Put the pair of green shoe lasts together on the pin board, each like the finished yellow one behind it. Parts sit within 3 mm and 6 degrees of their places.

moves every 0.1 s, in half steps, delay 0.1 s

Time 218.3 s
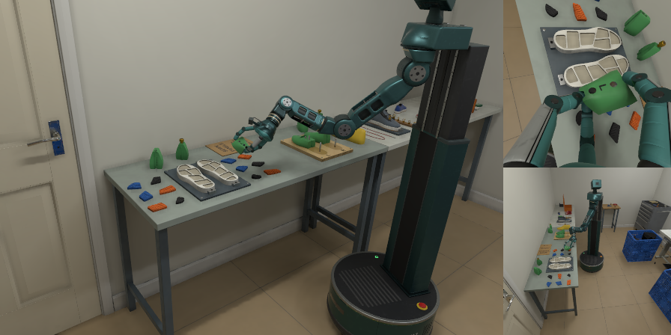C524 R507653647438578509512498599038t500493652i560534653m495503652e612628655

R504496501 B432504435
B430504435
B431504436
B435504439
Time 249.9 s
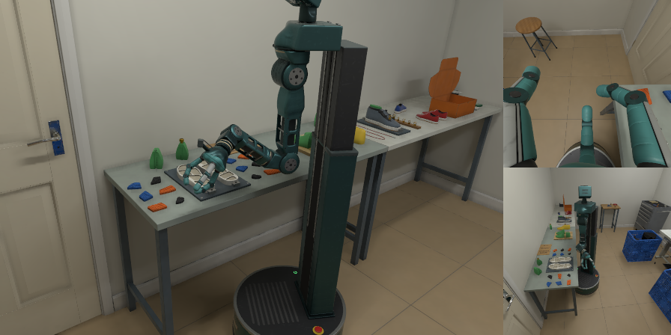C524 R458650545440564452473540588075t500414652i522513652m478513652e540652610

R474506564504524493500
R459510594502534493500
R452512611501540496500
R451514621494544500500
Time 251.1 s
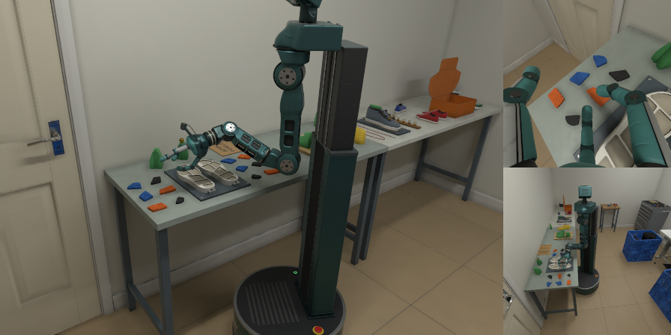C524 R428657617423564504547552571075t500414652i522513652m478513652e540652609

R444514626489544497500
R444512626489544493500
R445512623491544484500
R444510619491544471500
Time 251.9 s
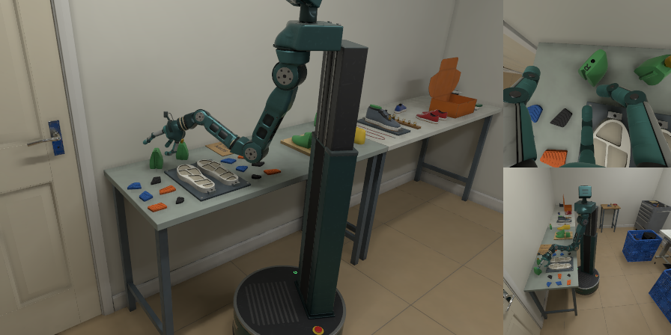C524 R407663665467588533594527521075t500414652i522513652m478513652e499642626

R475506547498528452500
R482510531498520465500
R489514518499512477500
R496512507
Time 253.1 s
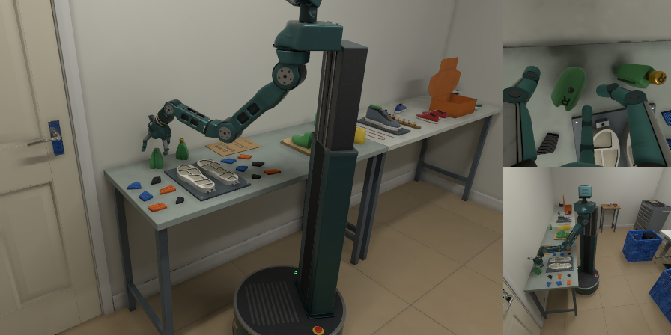C524 R405673673497594534600500508075t500414652i522513652m478513652e485631631

R502544499500498500500
R500534500
R498522501
R500512500
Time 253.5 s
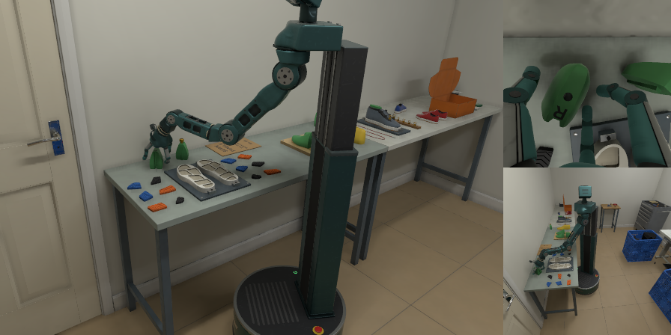C524 R405682673497594534600500509075t500414652i522513652m478513652e486632630

hold
hold
hold
hold
Rt500517501i497498501m504498500
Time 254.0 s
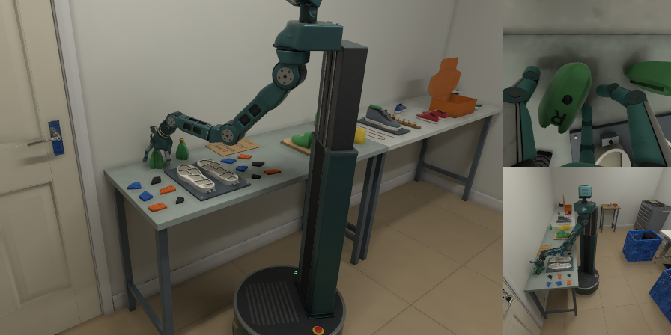C524 R405683673496594534600500509075t500414652i522513652m478513652e486632630

hold
R500500500t500516500i496498500m504497500
Rt500512500i495497500m504497500
Rt500512500i495497500m504497500
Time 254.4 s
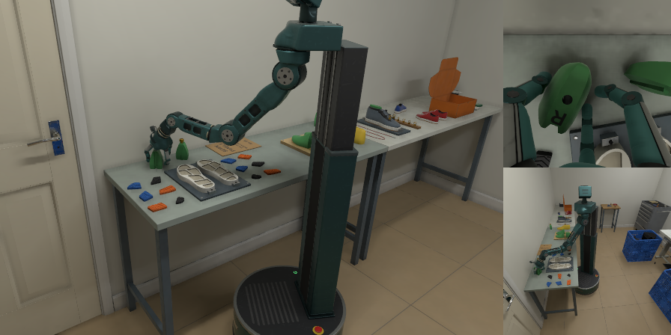C524 R405683673496594534600500509055t500434653i518511653m482510653e486632630

Rt500505500i495497500m505497500
Ri495497500m505497500
Ri495497500m505497500
Ri495497500m506497499
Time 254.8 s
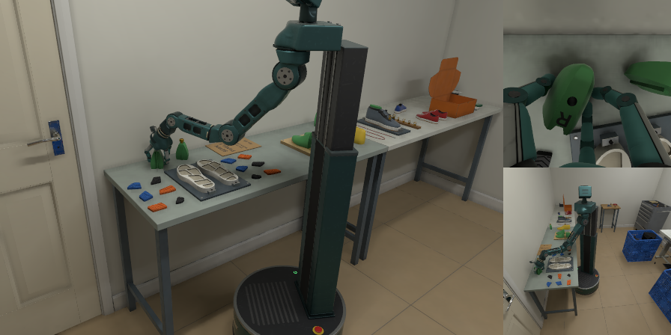C524 R405683673497594534600500509046t500437653i513507653m486508654e486632630

Ri495497500m507496499
Ri495497500m507496499
Ri494497500m507496499
Ri495497499m508496498
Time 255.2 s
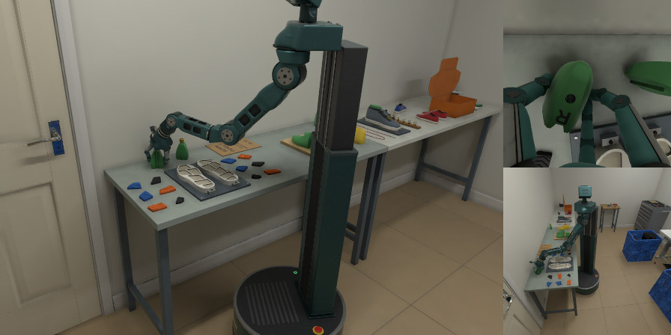C524 R405683673497594534600500509041t500435652i507504654m489506654e486632630

Rt500513500i492495494m511494493
Rt500521499i485491488m517490487
Rt500528498i480488484m522487483
Rt500527498i482489486m521488485
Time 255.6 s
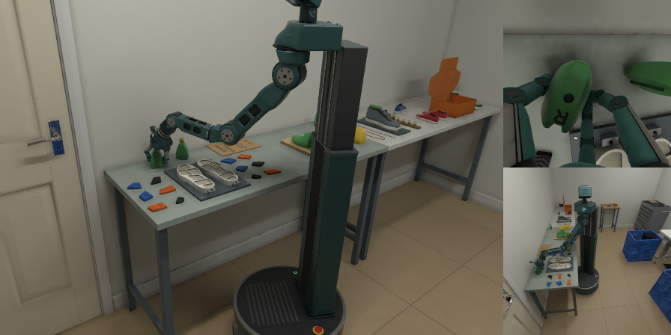C524 R405683673497594534600500509035t500436652i504503651m492504652e486632630

Rt500526499m520488486
Ri483489487m520488486
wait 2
Ri484489487m519487486
Ri484489487m519487486
Rt500525498i484489487m519487486
R499498498i484489488m519487486
Ri484489488m519487486
Ri484489488m519487486
Ri484489488m519486486
R500494500i485488488m518486486
R500476500i485488488m518486486
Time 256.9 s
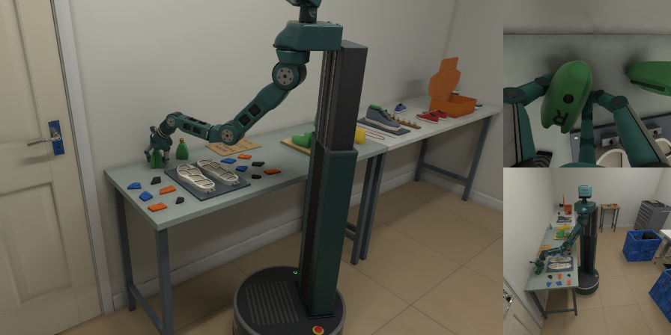C524 R405683673497594534600500509035t500436652i504502651m492504652e486632630

R500450500i485488488m518486486
R500422500i485488488m518486486
R506402505502500499500i485488488m518486486
R526400532512494490500i485488488m518486486
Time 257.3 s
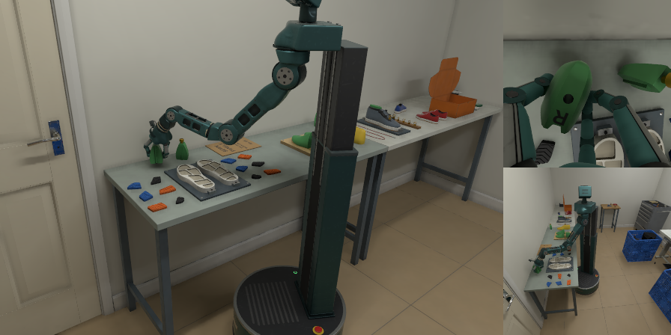C524 R405671673496594535600500509035t500436652i504502651m492504652e484630631

R552414562523490478500i485488488m518486486
R573428582531486470500i486488488m517485486
R584442590533482465500i486488489m517485487
R590448592535478462500i486487489m517485487
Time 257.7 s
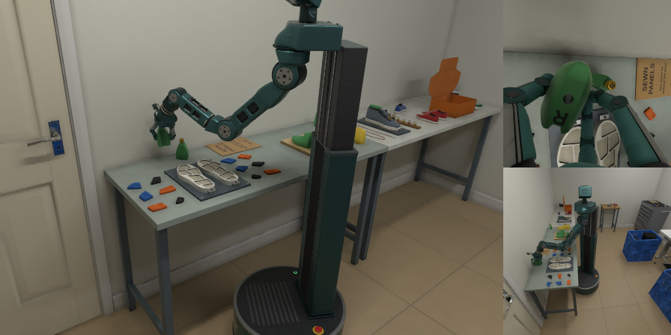C524 R417654687507586550597482516035t500436652i504502651m492504652e484629636

R592448589533478459500i486487489m517485487
R596450588530476455500i486487489m517485487
R598452587527474452500i486487489m517485487
R601454586524472447500i486487489m517485487
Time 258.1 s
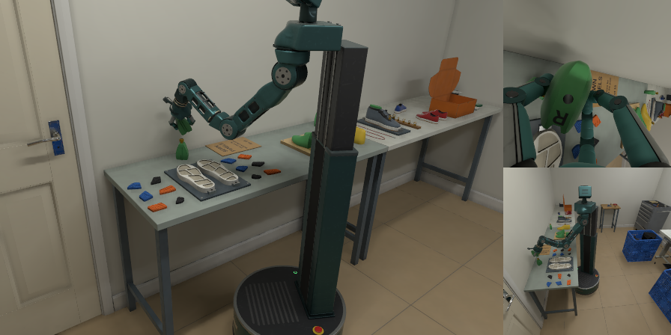C524 R437643706520568571583450524035t500436652i504502651m492504652e488629641

R600456581521470446500i487487489m516485487
R596462575515468445500i487487489m516485487
R593470572511468447500i487487488m516485487
R584472571510468449500i487487489m516485487
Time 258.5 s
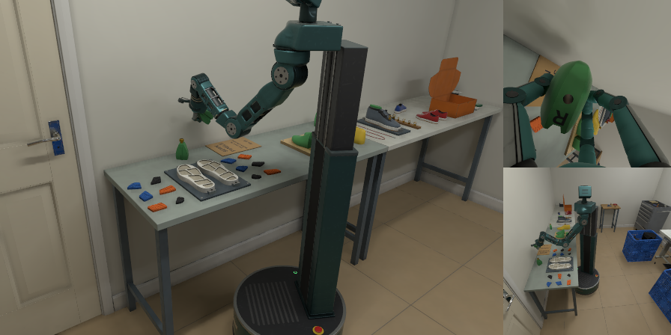C524 R457634724525549584551420531035t500436652i504502651m492504652e494630647

R577474569508466450500i487487489m516485487
R570474566506464452500i488487489m516484487
R568478565504462453500i488487489m516484487
R567484561500462452500i488487490m515484488
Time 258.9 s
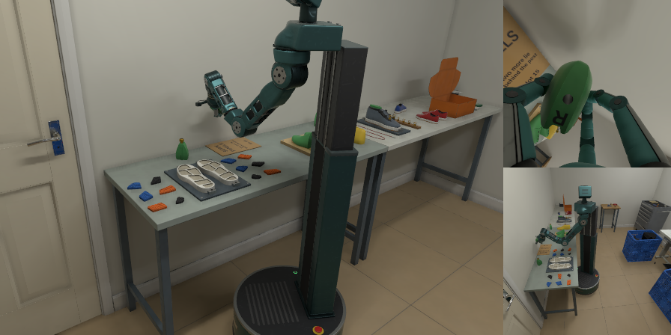C524 R473628739517536592511407534035t500436652i504502651m492504652e501631653

R567492555496464451500i488487490m515484488
R569500548492464452500i488487490m515484488
R570506544487464452500i488487490m515484488
R574514538481464451500i488487490m515484488
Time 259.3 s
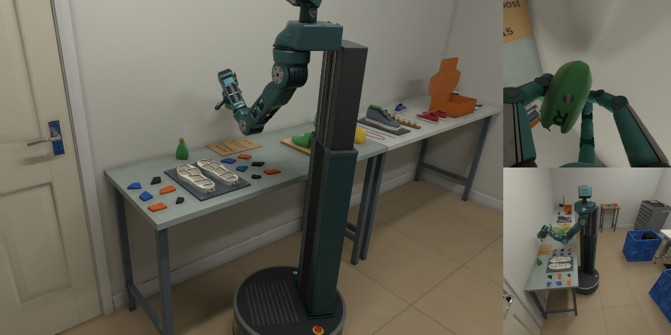C524 R489628751503537593464414535035t500436652i504502651m492504652e508631658

R578522531475464453500i488487490m515484488
R584530523470464455500i489487490m515484488
R589532517466464456500i489487490m514484488
R593536509463466459500i489487490m514484488
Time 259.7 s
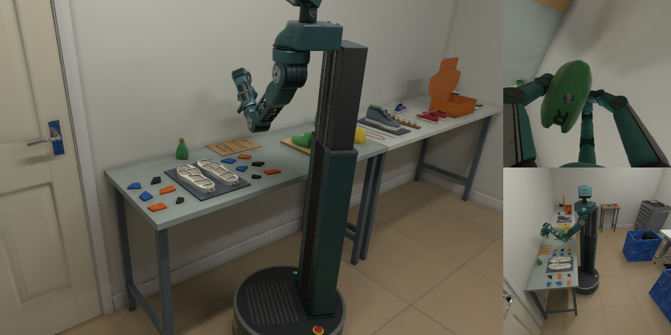C524 R504633756495553585433435537035t500436652i504503651m492504652e517629665

R596540500459464462500i489487490m514484488
R602542490454464466500i489487490m514484488
R607542482448464468500i489487490m514484488
R610540471446464473500i489487491m514484489
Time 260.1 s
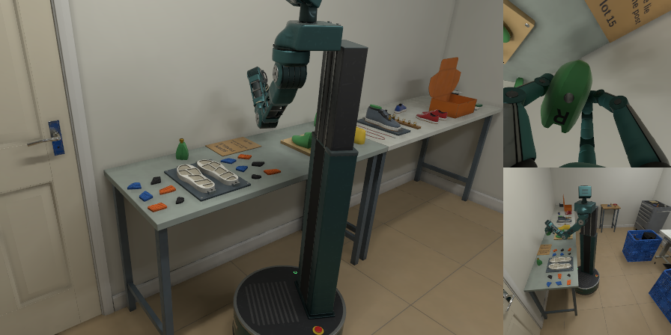C524 R525643756493578562411467531035t500436652i504503651m492504652e526626671

R613536466443464478500i490487491m514484489
R620528468447460478500i490487491m513484489
R628518476452454479500t500524498i490486490m513484488
R633512478456450480500i490486491m513484489
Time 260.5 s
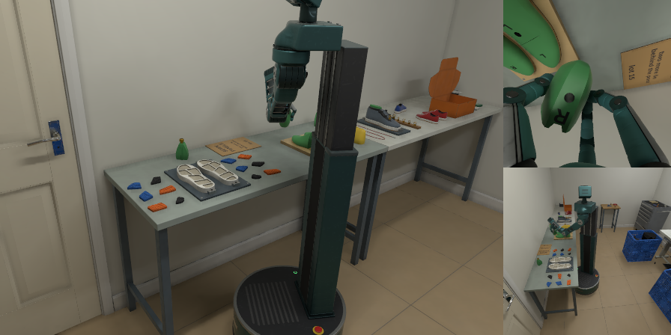C524 R550651748495596526401491512035t500436652i504503651m492504652e538620676

R636510480459450481500i490486491m513484489
R635510478459454483500i490486491m513484489
R635508478461454482500i490486491m513484489
R633508476464454484500i490486491m513484489
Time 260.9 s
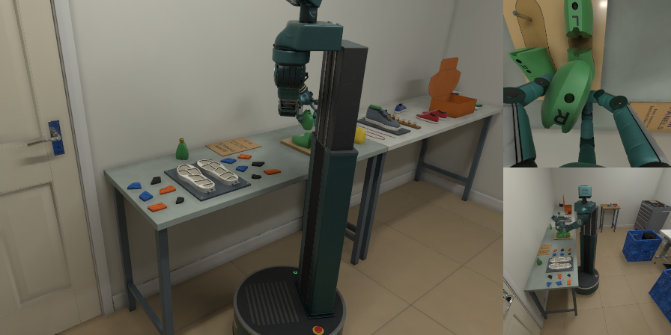C524 R583654743505599491404503474035t500436652i504503651m492504652e551613680

R630508475468456485500i491486491m513484489
R620512476471462488500i491486491m512484489
R599518481478468490500i491486491m512484489
R558536491488480493500i491486491m512484489
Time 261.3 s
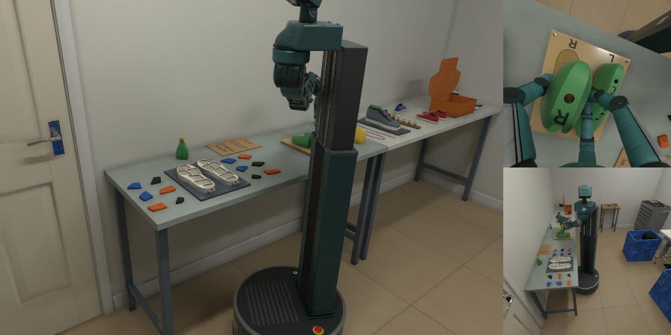C524 R606656738517595474414501450035t500436652i504503651m492504652e562607681

R520550498i491486491m512484489
R500538500i491486491m512483489
R496514501501500498500i491486492m512484490
Ri492486492m512484490
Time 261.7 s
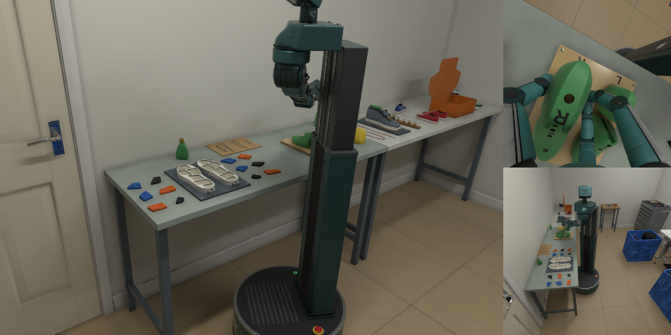C524 R611664737520594471417501445035t500436652i504503651m492504652e563606681

Ri492486492m512484490
R498496501i491486491m512484489
R494486502502498499500i491486491m512484489
R484474503502496499500i491486491m512484489
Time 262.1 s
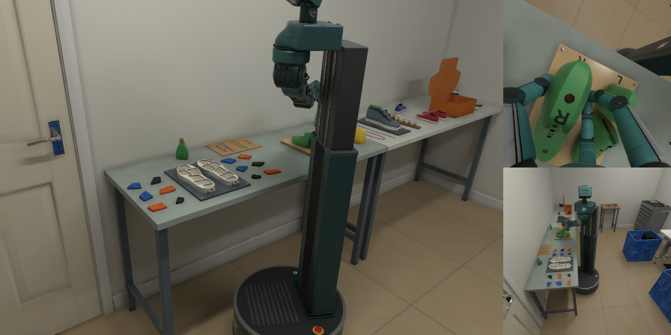C524 R611663737521594472417502444035t500436652i505503651m492504652e563607681

R461462503499492498500i492486492m512484490
R435452507499488498500i492486492m512484490
R409442511502482499500i492486492m512484490
R391438512502478499500i492486491m512484489
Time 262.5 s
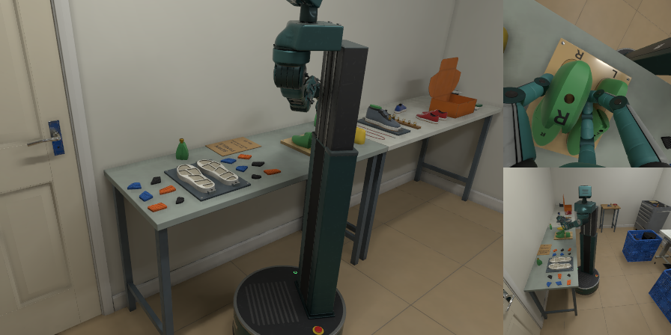C524 R601655738523594474421503439035t500436652i505503652m492504652e555613679

R381440513502476499500i492486491m512484489
R377444514502474499500i492486491m512484489
R373456516499474498500i492486492m512484490
R371468514499474498500i492486492m512484490
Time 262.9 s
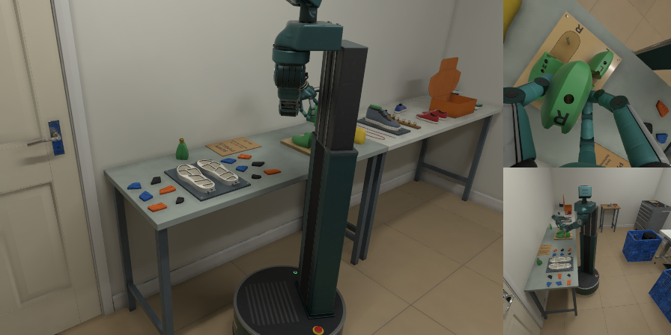C524 R576643741528594481434504425035t500436652i505503651m492504652e542616679

R369484515502474499500i492486492m512484490
R367496515502472499500i492486492m512484490
R369512515502472499500i492486492m512484490
R372522514502474499500i492486492m512484490
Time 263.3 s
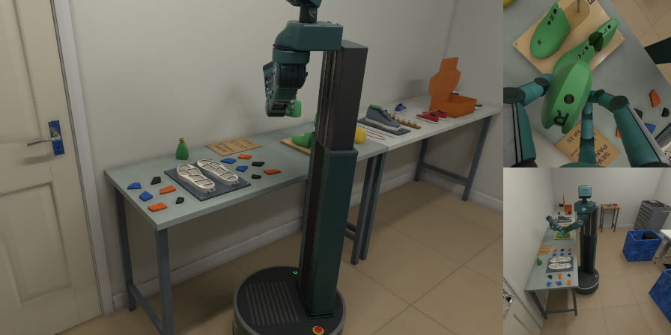C524 R549641745533594487450505414035t500436652i505503651m492504652e527617678

R385530512502476499500i492486492m512484490
R397530512502480499500i492486492m512484490
R417528510502484499500i492486492m512483490
R438520508502486499500i492486492m512483490
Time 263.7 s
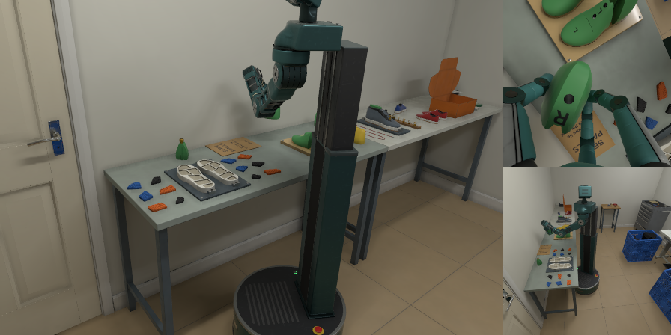C524 R525647748535593493465507407035t500436652i505503651m492504652e516617675

R466512504i492486492m512483490
R487502500i492486492m512483489
Ri491486492m512483489
R502498499i491486492m512483489
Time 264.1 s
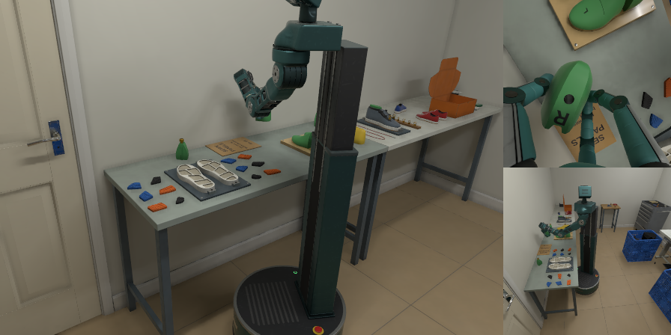C524 R519650748535593496469507405035t500436652i505503651m492504653e514617675

Ri491486492m512483489
Ri491486491m512483489 B502500493
Ri491486491m512483489 B505500480
Ri491486491m512483489 B509500465
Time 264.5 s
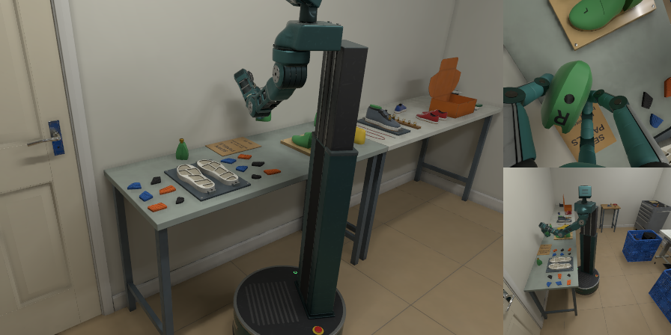C524 R521650749535593495468507406035t500436652i505503652m492504653e515617676

R500498500i492486491m512483489 B512500453
R500498500i492486491m512483489 B514499444
R502498499i492486492m512483489 B516499436
Ri492486492m512483489 B518499431
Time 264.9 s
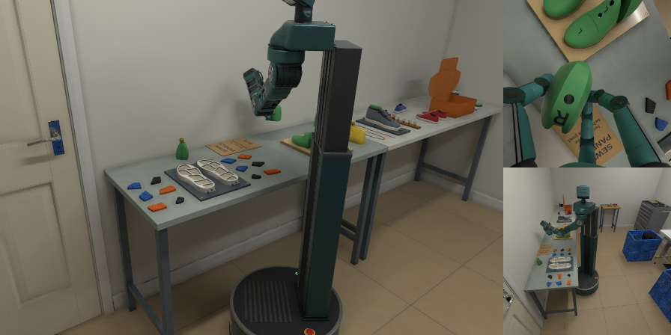C524 R537650753534593490453507412035t500436652i505503651m492504653e521617682

Ri492486492m512483489 B518499429
Ri492486492m512483489 B517499429
Ri492486492m512483489 B516499431
Ri492486492m512483489 B514499438
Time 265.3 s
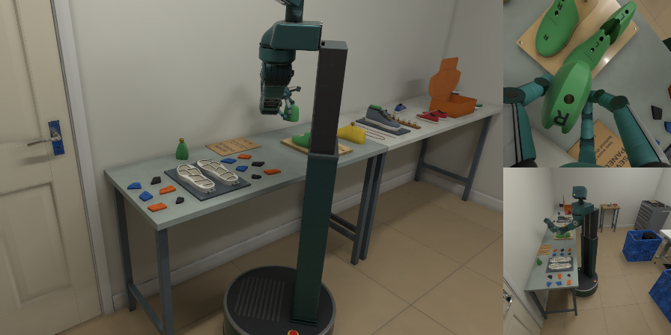C524 R560650753531593482436507424035t500436652i505503651m492504653e529617688

Ri492486492m512483489 B512499447
Ri492486492m512483489 B509499459
Ri492486492m512483489 B506500471
R498498501i492486492m512483489 B503500485
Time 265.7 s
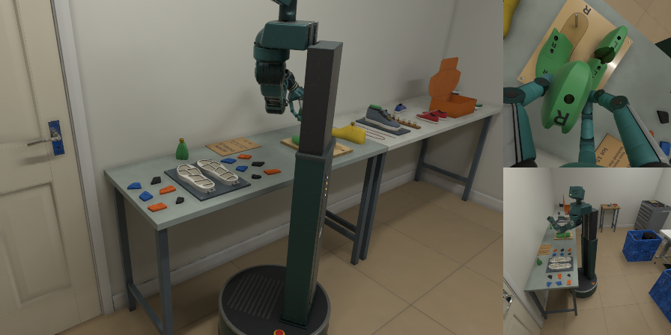C524 R575650751528593478425507434035t500436652i505503651m492504653e534617690

R498498501i492486492m512483489 B501500489
R498496499i492486492m512483489 B501500481
Ri492486492m512483489 B502500465
R502498499i492486492m512483489 B503499451
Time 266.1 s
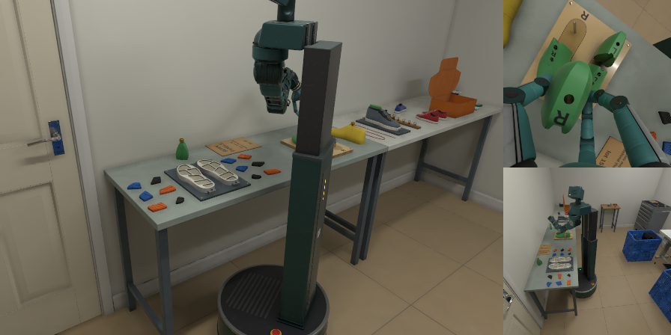C524 R582649749527593477422507438035t500436652i505503651m492504653e537617691

Ri492486492m512483489 B504499441
R502500499i492486492m512483489 B505499433
Ri492486492m512483489 B506499429
R499498498i492486492m512483489 B506499426
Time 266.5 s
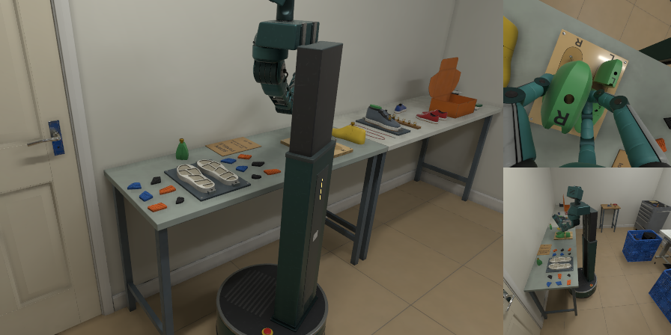C524 R602650741523593472413507452035t500436652i505503651m492504653e550617691

Ri492486492m512483489 B505499427
Ri492486492m512483489 B505499429
Ri492486492m512483489 B505499435
Ri492486492m512483489 B504499444
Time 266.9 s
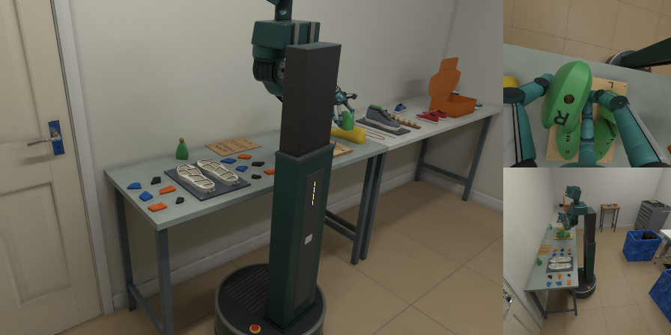C524 R625650726516593468404507472035t500436652i505503651m492504653e563617688

Ri492486492m512483489 B502499455
Ri492486492m512483489 B501499468
R498498501i492486492m512483489 B501499482
Ri492486492m512483489
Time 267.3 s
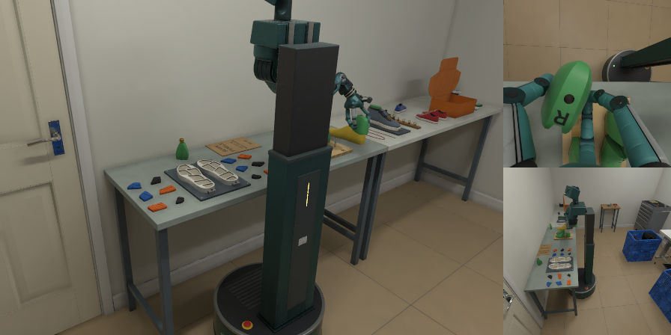C524 R637650715512593467402507483035t500436652i505503651m492504653e569617685

R497498503i492486492m512483489
Ri492486492m512483489
Ri492486492m512483489
Ri492486492m512483489
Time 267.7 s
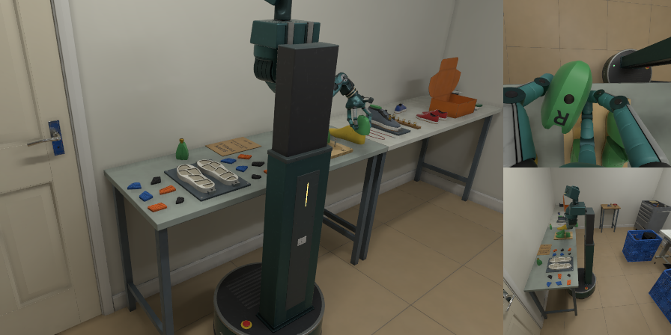C524 R636650716512593467402507484035t500436652i505503651m492504653e569617686

Ri492486492m512483489
Ri492486492m512483489
Ri492486492m512483489
Ri492486492m512483489
Ri492486492m512483489
